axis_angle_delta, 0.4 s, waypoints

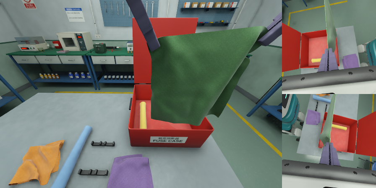R 425 -305 1291, 11 43 -89, 99 1 12, 2. L 424 -31 1279, 11 -51 -86, -99 -5 -9, 2. Base. Head 0 36. Camera 157 0 1317, 81 0 -59, 0 -100 0

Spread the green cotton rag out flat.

right position: -0.5 -0.7 -0.2; rotation: 0.16 0.47 -0.87 3.8; gripper: 0.0
left position: -0.3 0.2 0.8; rotation: 1.00 0.03 -0.07 2.6; gripper: 0.0
head: 0.0 0.1
